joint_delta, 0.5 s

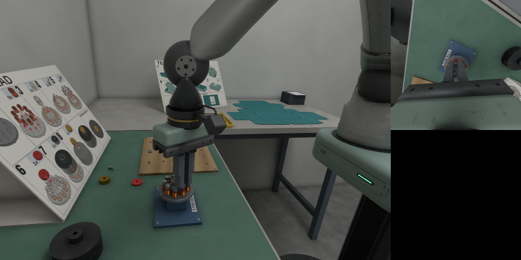R joints -29 40 -23 103 23 42 52, 550 101 884, 0 1 -100, 85 52 0, 9. Torso joints 529. Base. Camera 588 476 1133, -14 -93 -35, -99 14 4

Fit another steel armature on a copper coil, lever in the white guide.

R501503502501502496499497
